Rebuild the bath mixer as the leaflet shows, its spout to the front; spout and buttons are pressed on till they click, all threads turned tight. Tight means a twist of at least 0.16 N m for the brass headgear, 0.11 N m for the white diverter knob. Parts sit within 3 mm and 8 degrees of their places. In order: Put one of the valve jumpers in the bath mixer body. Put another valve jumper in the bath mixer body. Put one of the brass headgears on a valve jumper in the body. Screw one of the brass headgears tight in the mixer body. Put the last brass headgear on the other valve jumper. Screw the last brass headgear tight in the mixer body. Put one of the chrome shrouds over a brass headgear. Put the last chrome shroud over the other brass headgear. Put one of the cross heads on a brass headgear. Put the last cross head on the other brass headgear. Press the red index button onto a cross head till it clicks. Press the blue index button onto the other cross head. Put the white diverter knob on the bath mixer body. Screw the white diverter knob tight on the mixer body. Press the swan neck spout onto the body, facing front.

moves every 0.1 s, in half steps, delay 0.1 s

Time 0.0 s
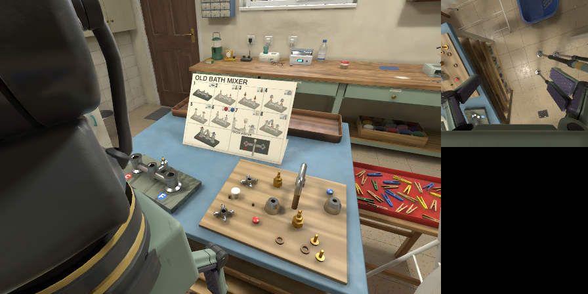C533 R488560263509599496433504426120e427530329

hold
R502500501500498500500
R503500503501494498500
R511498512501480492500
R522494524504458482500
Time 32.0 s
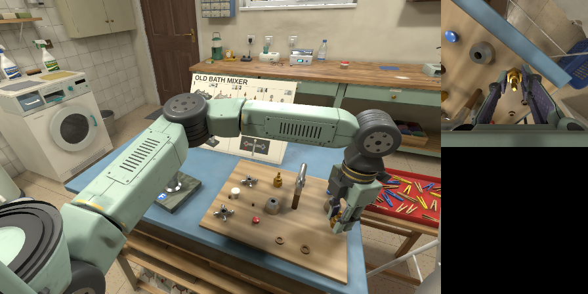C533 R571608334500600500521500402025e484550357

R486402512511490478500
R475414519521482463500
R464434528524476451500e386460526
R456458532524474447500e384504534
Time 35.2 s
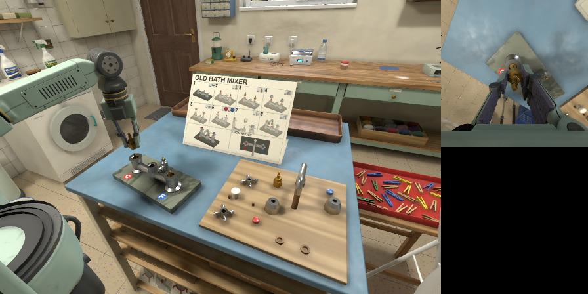C533 R427592400500600500597500523025e374549330

R501516498
hold
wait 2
R500502500
R500504500
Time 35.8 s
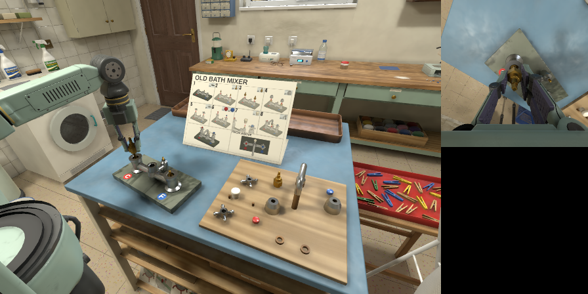C533 R427594400500600500597500523025e374550329

R500508500
R500510500
R500510500
R500510500
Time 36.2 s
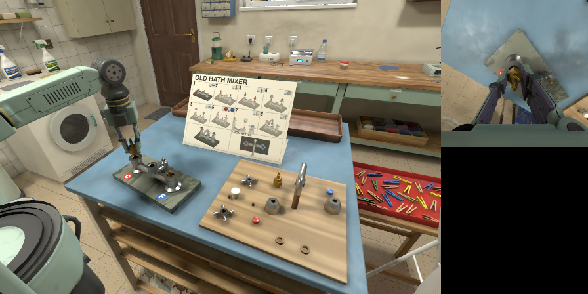C533 R427596400500600500597500523025e373550329

R500510500
R500512500
R500510500
R500510500
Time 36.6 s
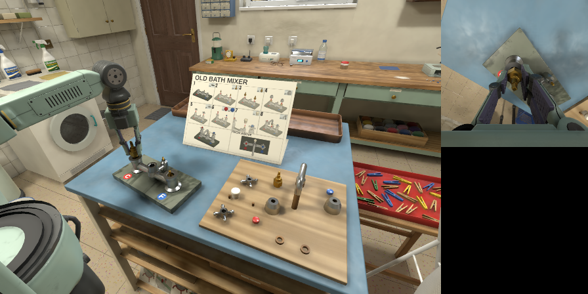C533 R427598400500600500597500523025e373552330

R501508498
hold
R500500500500500500500
hold
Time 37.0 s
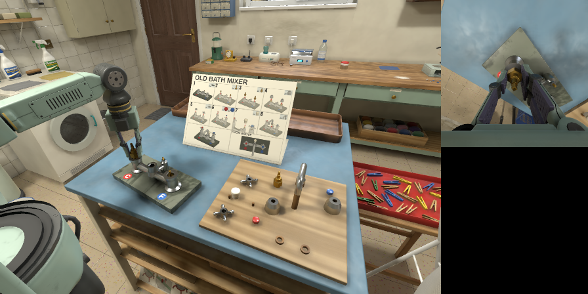C533 R427599400500600500597500523025e373552329

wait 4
R500500500500510500500
R500500500500522500500
R500500500500526500500
R500502500500532500500
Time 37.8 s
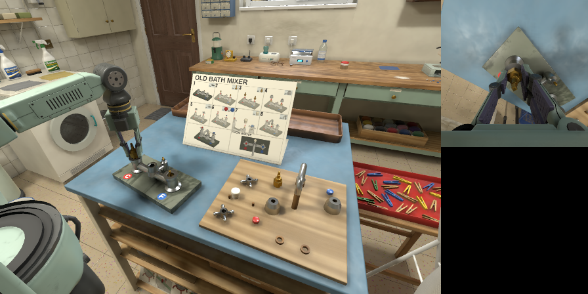C533 R427599400500600500599500513025e373553330

R500502500500560500500
R500502500500590500500
R500502500500604500500e499492496
R500502500500606500500
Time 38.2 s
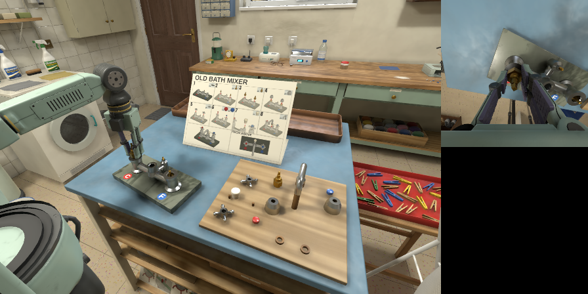C533 R427599400500600500593500463025e373554330

R500502500500608500500
R500502500500606500500
R500502500500604500500e501490498
R500502500500608500500
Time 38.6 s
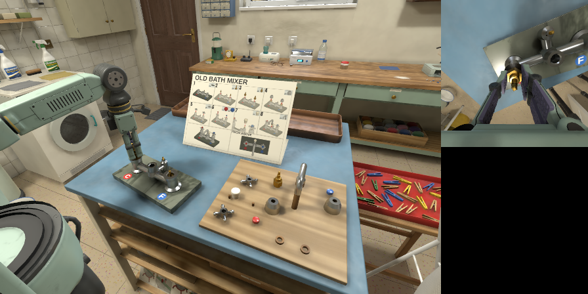C533 R427600400500600500539500408025e373554330

R500502500500608500500
R500502500500608500500
R500502500500608500500e499490496
R500502500500608500500e501482496
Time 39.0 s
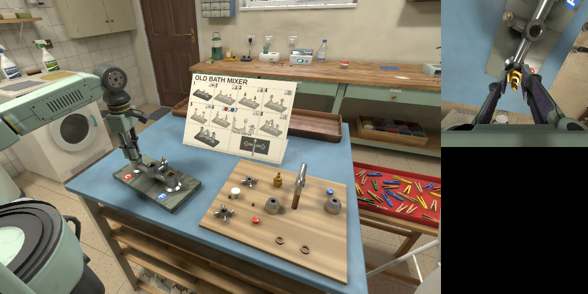C533 R427600400500600500461500408025e373554330

R500500500500606500500
R500500500500608500500
R500500500500608500500e501492498
R500500500500602500500
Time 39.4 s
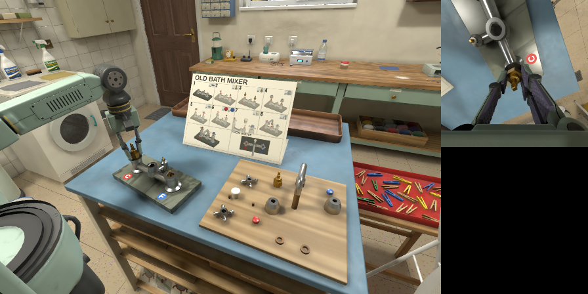C533 R427600400500600500407500463025e373554330

R500500500500584500500e502496501
R500500500500558500500
R500500500500534500500
R500500500500520500510
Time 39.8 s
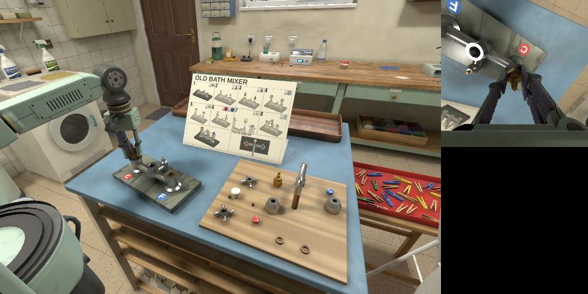C533 R427600400500600500401500514025e373554330

hold
hold
hold
R500500500500496500500
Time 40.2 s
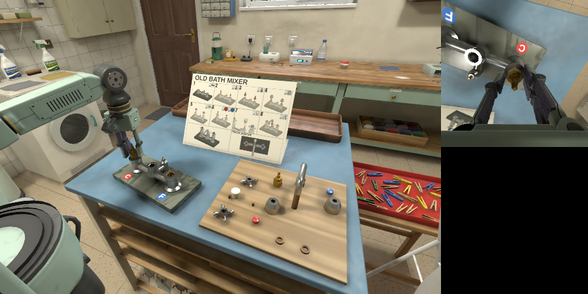C533 R427600400500600500403500523036e373554330

R500500500500478500500
R500500500500454500500
R500500500500426500500
R500500500500404500500
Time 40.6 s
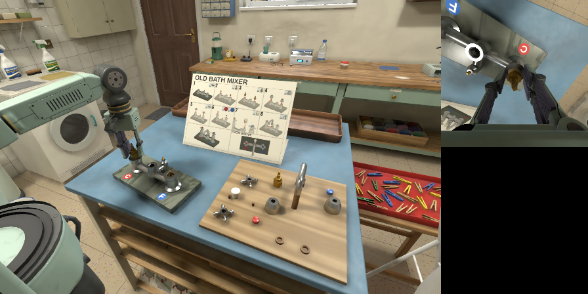C533 R427600400500600500400500499036e373552329

R500500500500396500500
R500500500500394500500
R500500500500394500500
R500500500500394500500
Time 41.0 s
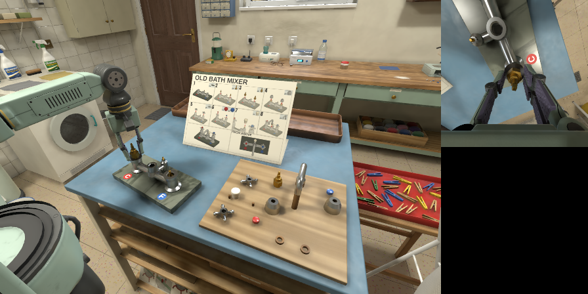C533 R427600400500600500423500436036e373549329

R500500500500392500500
R500500500500390500500
R500500500501392498500
R500498500500390500500
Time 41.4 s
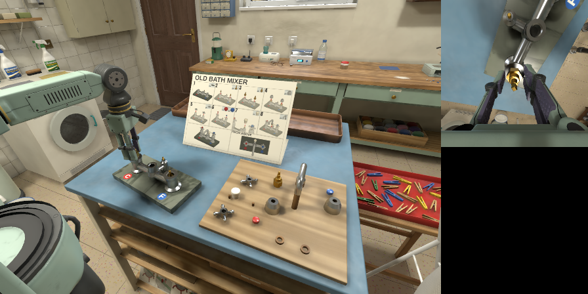C533 R427600400500600500502500400036e374542327

R500500500500392500500e501496498
R500500500500392500500
R500502500500392500500e498504499
R500498500500392500500e497506501
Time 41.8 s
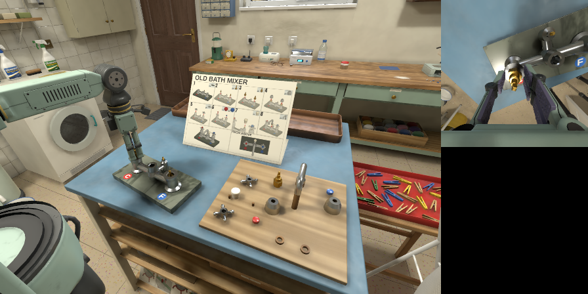C533 R427600400500600500574500433036e375541327

R500500500500394500500
R500500500500390500500e498502499
R500500500500392500500e497508501
R500500500500392500500e501496498
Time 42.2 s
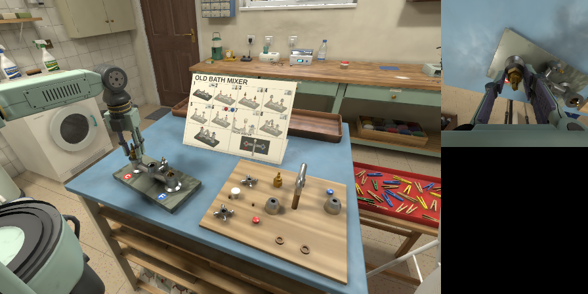C533 R427600400500600500600500496036e375541327

R500500500500392500500e500502500
R500500500500392500500
R500500500500394500500e503492499
R500498500499392502500e499504502
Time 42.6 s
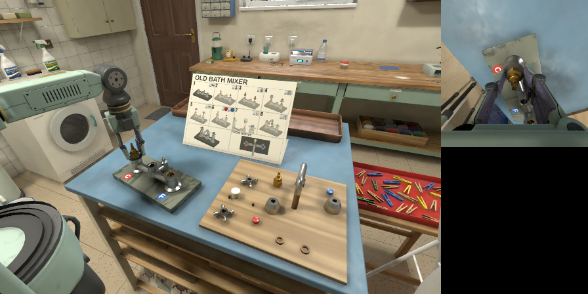C533 R427600400500600500573500569036e375541326

R500500500500392500500
R500502500500394500500e500500500
R500500500500418500500e497512503
R500500500500440500500
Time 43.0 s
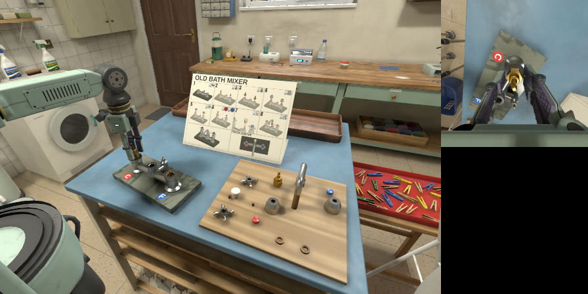C533 R427600400500600500494500600036e375542327

R500500500500466500500
R500500500500484500500
R500500500500494500500
hold
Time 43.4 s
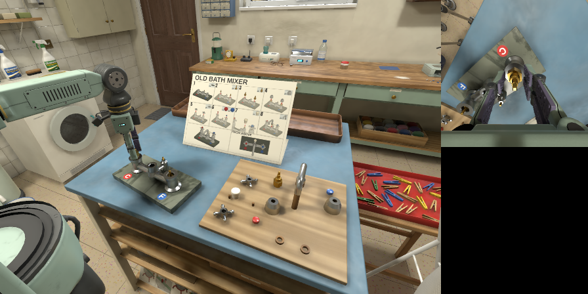C533 R427600400500600500471500596036e375541327

hold
R500500500500500500464
hold
hold
hold
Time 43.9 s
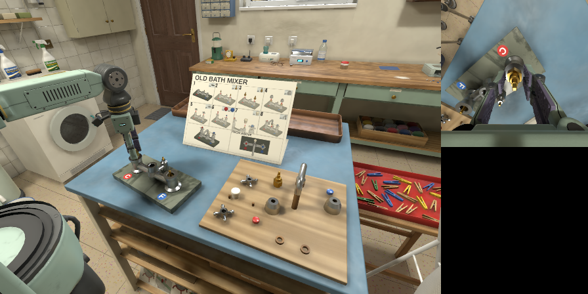C533 R427600400500600500471500596028e375541327

hold
hold
hold
hold
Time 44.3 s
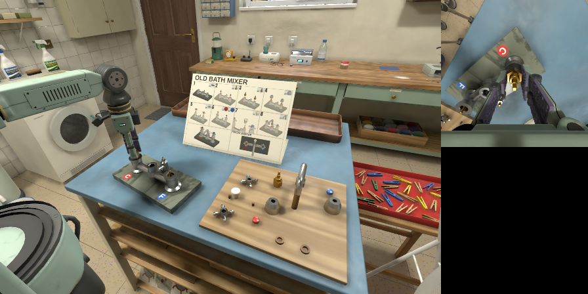C533 R427600400500600500471500596026e375541327

hold
hold
R500500500500522500500
R500500500500548500500
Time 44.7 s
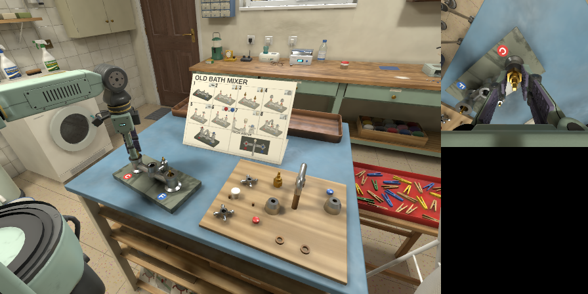C533 R427600400500600500473500596025e375541327

R500500500500574500500
R500500500500596500500e493530508
R500500500500606500500
R500500500500608500500
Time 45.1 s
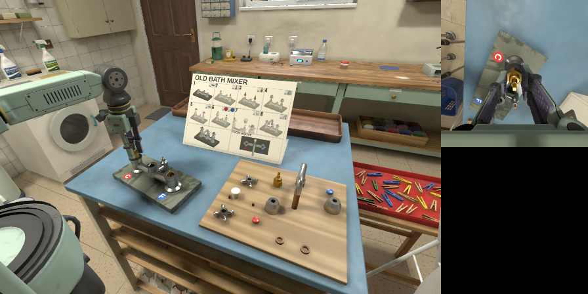C533 R427600400500600500522500597025e374545328

R500500500500608500500
R500500500500606500500
R500500500500608500500
R500500500500608500500
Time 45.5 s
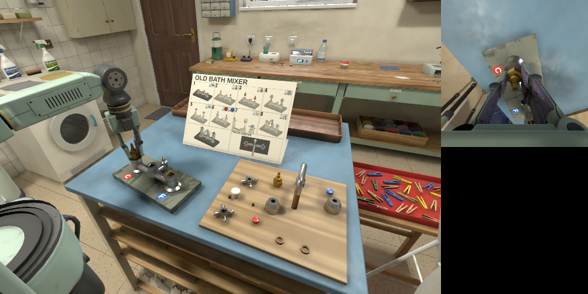C533 R427600400500600500590500543025e373551329

R500500500500608500500
R500500500500606500500
R500500500500606500500e501494498
R500500500500608500500
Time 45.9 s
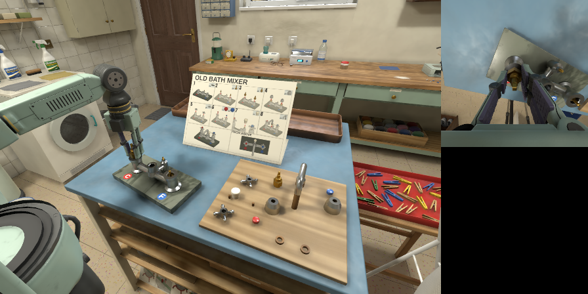C533 R427600400500600500594500465025e373553330

R500500500500606500500
R500500500500608500500e499508502
R500500500500610500500e499488496
R500500500500608500500
